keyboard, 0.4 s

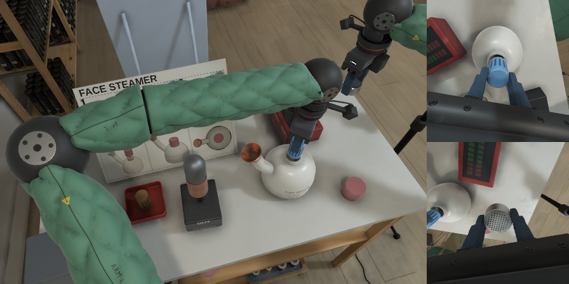R 343 569 573, 0 100 0, 76 0 64, 44. L 193 631 440, 0 100 0, -42 0 -91, 34. Base. Camera 824, -3 82 58, 100 3 0

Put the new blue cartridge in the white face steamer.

R> x10 L> a1 f21 w1 x10
